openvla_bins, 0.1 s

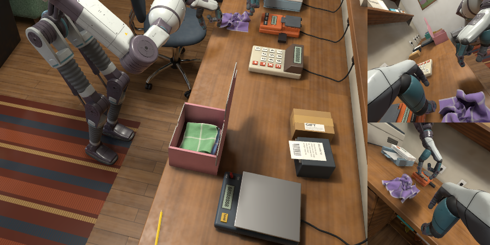R 135 -479 1645, 20 66 73, 98 -11 -17, 30, tips 21 23 153, 22 93 155, 9 54 93. L 330 -562 1667, -6 76 64, -7 -65 76, 30, tips 21 -23 153, 22 -93 154, 9 -54 93. Base. Camera 1743, 0 -66 -75

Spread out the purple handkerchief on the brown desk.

128 128 128 128 128 128 65 128 128 128 128 128 128 128 128 128 128 128 128 132 129 129 65 128 128 128 128 128 128 128 128 128 128 128 128
